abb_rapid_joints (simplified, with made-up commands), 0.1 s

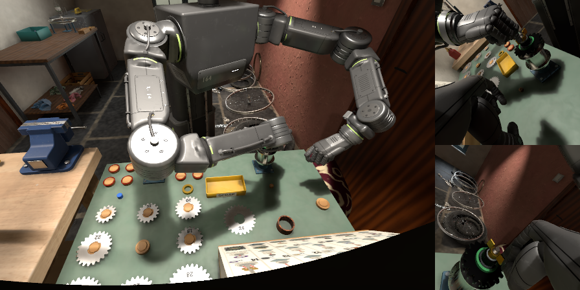R joints 65 28 -90 108 106 -48 -49, 325 72 950, -18 20 -96, -38 89 26, 0, tips 18 37 68, 14 45 106, 5 36 62, -8 34 55, -19 33 50. L joints 82 41 -104 87 124 -64 -88, 468 133 929, 0 0 -100, 50 87 0, 19, tips 14 -18 91, 14 -61 92, 5 -36 62, -9 -33 55, -18 -33 50. Torso joints 790. Base. Camera 637 -396 1404, -60 44 -66, 60 80 0
T_ROB_R: MoveAbsJ [64.8,28.1,-89.9,107.6,105.7,-47.7,-49.2], v10, fine, tool0;
T_ROB_R: g_MoveTo 0.0;
T_ROB_R: Set_thumb [17.8,36.8,67.8];
T_ROB_R: Set_index [13.6,45.2,106.0];
T_ROB_R: Set_middle [5.2,36.4,62.3];
T_ROB_R: Set_ring [-8.2,33.9,55.5];
T_ROB_R: Set_little [-18.6,32.5,50.1];
T_ROB_L: MoveAbsJ [82.0,40.8,-104.0,86.6,124.2,-64.0,-88.3], v10, fine, tool0;
T_ROB_L: g_MoveTo 18.7;
T_ROB_L: Set_thumb [13.5,-17.5,90.5];
T_ROB_L: Set_index [13.9,-61.2,92.0];
T_ROB_L: Set_middle [5.1,-36.4,61.9];
T_ROB_L: Set_ring [-8.6,-33.5,55.4];
T_ROB_L: Set_little [-17.9,-33.3,49.6];
Set_torso [789.9];
Set_base [0.0,0.0,0.0];

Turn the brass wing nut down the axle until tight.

T_ROB_R: MoveAbsJ [64.7,28.9,-89.8,108.0,106.0,-48.1,-49.6], v40, fine, tool0;
T_ROB_R: Set_thumb [17.8,36.9,67.9];
T_ROB_R: Set_index [16.9,28.5,98.7];
T_ROB_R: Set_middle [5.2,36.5,62.2];
T_ROB_R: Set_ring [-8.2,33.9,55.4];
T_ROB_R: Set_little [-18.3,32.7,49.9];
T_ROB_L: MoveAbsJ [82.0,40.7,-104.1,86.6,124.2,-64.0,-88.1], v10, fine, tool0;
T_ROB_L: g_MoveTo 18.6;
T_ROB_L: Set_thumb [13.6,-17.4,90.5];
T_ROB_L: Set_index [13.9,-60.7,91.9];
T_ROB_L: Set_middle [5.1,-36.3,61.7];
T_ROB_L: Set_ring [-8.6,-33.7,55.1];
T_ROB_L: Set_little [-18.2,-33.8,49.0];
Set_base [0.0,-0.1,0.0];
